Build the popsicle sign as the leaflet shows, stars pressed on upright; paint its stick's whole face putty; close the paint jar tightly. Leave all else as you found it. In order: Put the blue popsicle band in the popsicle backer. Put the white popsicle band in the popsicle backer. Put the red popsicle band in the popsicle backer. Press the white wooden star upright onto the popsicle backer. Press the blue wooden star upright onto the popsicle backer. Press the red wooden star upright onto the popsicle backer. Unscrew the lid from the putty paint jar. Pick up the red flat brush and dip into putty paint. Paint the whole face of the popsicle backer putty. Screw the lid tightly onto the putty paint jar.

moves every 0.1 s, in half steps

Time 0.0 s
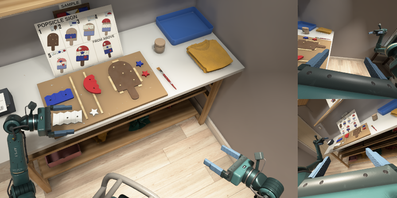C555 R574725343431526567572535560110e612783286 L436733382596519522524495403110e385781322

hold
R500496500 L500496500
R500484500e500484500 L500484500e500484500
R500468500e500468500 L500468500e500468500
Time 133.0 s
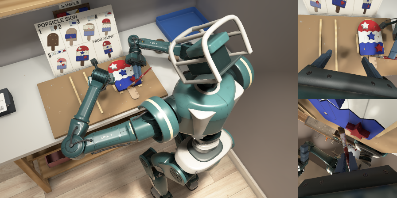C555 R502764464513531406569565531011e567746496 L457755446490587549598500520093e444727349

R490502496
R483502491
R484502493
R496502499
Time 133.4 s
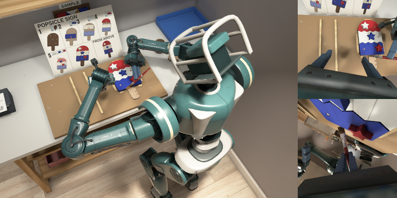C555 R500764463514531406569565531011e564745494 L457755446490587549598501520093e444727349

R507502501
R514502506
R514502509
R503502503
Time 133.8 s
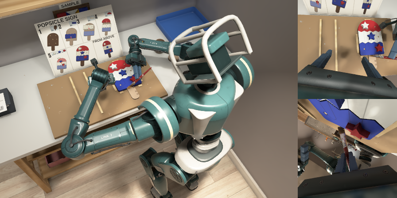C555 R502764464513531406569566531011e567746496 L457755446490587549598500520093e444727349

R492502494
R486502491
R484502493
R490502496
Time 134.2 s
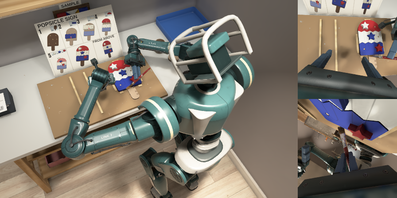C555 R500764463514531406569565531011e565745495 L457755446490587549598501520093e444727349

hold
hold
hold
R507502501
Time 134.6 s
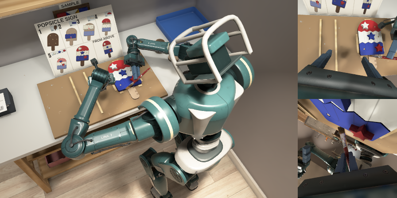C555 R500764463514531406569565531011e564745494 L457755446490587549598501520093e444727349

R517502506
R521502510
R523502511
R523502511
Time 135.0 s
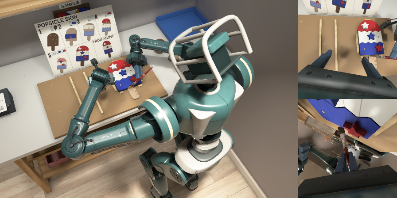C555 R504764464513531406569566531011e569746497 L457755446490587549598500520093e444727349

R523502511
R523502511
R520502509
R508502503
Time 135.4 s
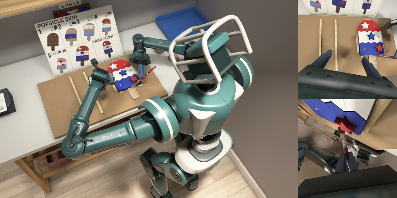C555 R508764467513531406569566531011e573747500 L457755446490587549598500520093e444727349

R493502496
R484502493
R484502493
R494502497
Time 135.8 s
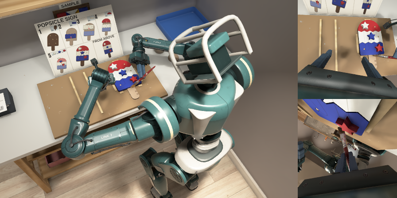C555 R506764466514531406569565531011e571747498 L457755446490587549598501520093e444727349

R506502503
R514502506
R516502507
R504502501
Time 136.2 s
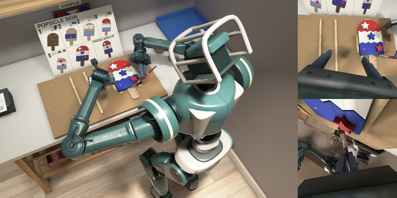C555 R508764467513531406569566531011e574747500 L457755446490587549598500520093e444727349

R490502496
R483502491
R483502491
R493496487
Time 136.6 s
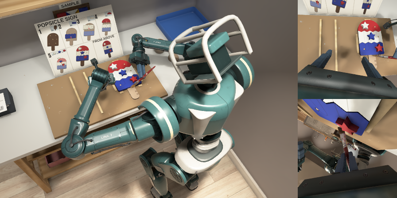C555 R507764466514531406569565532011e571747498 L457755446490587549598501520093e444727349

R503490483
R511490475
R514496472
R510506479e514520497
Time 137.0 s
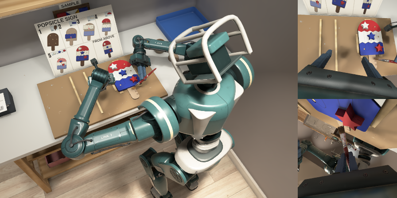C555 R508763461514532406569565532011e574748500 L457755446490587549598500520093e444727349

R504512490
R506508500
R510504504
R516502507
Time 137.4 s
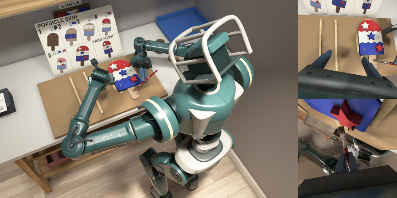C555 R509764460513531406569566531011e576751499 L457755446490587549598500520093e444727349

R516502507
R504502501
R492502497
R484502493
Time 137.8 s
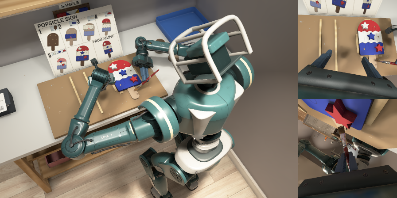C555 R511764461513531406569565531011e577751500 L457755446490587549598501520093e444727349

R484504493
R494504497
R506504503
R514502506
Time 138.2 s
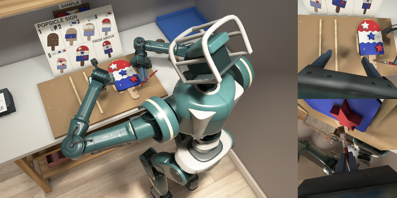C555 R509764460513531406569566531011e576751499 L457755446490587549598500520093e444727349

R516502507
R503502503
R492502497
R486502494
